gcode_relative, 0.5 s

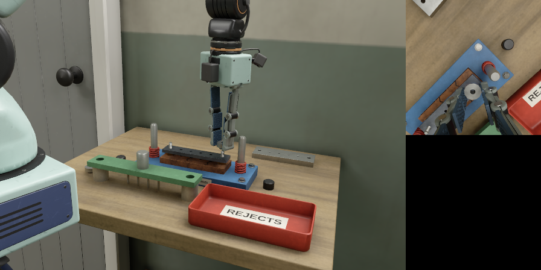R 480 -60 99, 0 -1 -100, -21 -98 1, 26. Base. Camera -134 -499 355, 74 59 -31, 63 -77 3

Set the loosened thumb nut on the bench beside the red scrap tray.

G91 G1 X-23.4 Y-31.6 Z1.5 A-0.1 B-0.2 C-13.6 S0.1
